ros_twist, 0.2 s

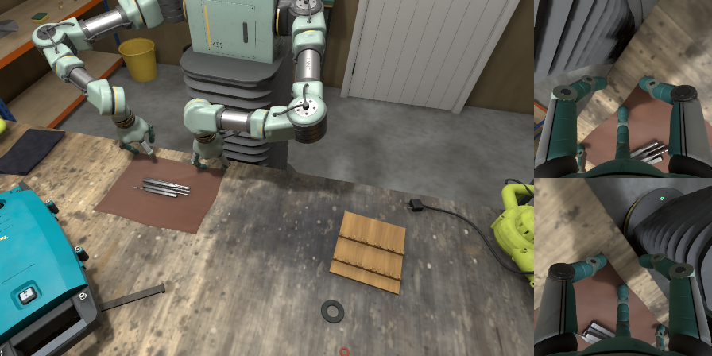R 361 -227 20, -26 1 -97, -44 89 13, 54, tips 0 -35 147, 30 17 146, -30 17 146. L 354 16 20, -25 -4 -97, 34 93 -13, 53, tips 0 35 147, 30 -17 146, -30 -18 147. Base. Camera 1035 388 787, -64 -18 -74, -28 96 1

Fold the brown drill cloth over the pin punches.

right_twist: {linear: {x: 0.000, y: 0.006, z: -0.009}, angular: {x: 0.00, y: 0.00, z: 0.00}}
right_gripper: {position: 0.044}
right_thumb: {thumb_x: 0.000, thumb_y: 0.046, thumb_z: 0.000}
right_index: {index_x: -0.038, index_y: -0.020, index_z: -0.004}
right_middle: {middle_x: 0.038, middle_y: -0.020, middle_z: -0.004}
left_twist: {linear: {x: -0.001, y: -0.004, z: -0.009}, angular: {x: 0.00, y: 0.00, z: 0.00}}
left_gripper: {position: 0.044}
left_thumb: {thumb_x: 0.000, thumb_y: -0.046, thumb_z: 0.000}
left_index: {index_x: -0.038, index_y: 0.020, index_z: -0.004}
left_middle: {middle_x: 0.041, middle_y: 0.026, middle_z: 0.000}
cmd_vel: {linear: {x: 0.000, y: 0.000}, angular: {z: 0.00}}
